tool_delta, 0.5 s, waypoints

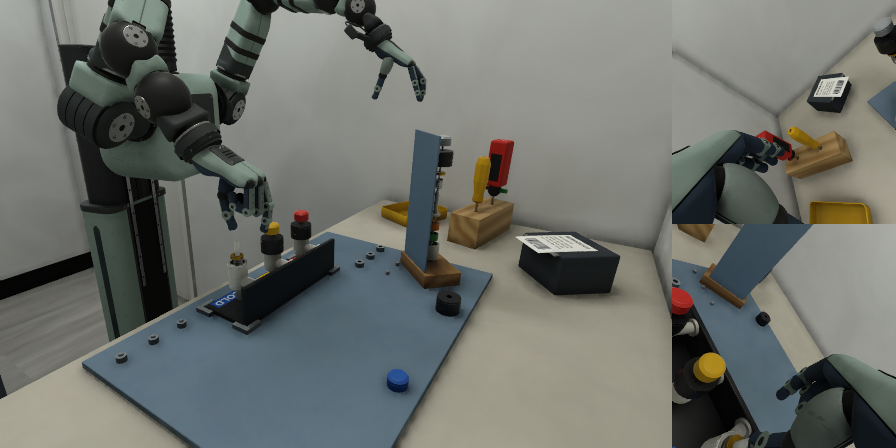R -123 201 540, 6 100 -1, 96 -6 -28, 24, tips 13 14 105, 13 64 106, 5 37 58, -9 34 52. L 138 33 929, 0 100 0, -96 0 27, 81, tips 13 10 103, 18 -89 104, 3 -89 105, -11 -90 102. Base. Camera 352, 1 34 94, 100 -2 0

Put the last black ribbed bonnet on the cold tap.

R549653515504499496512t500492500i500508499m500500505r500500503 L500499500500500500500 B500500500
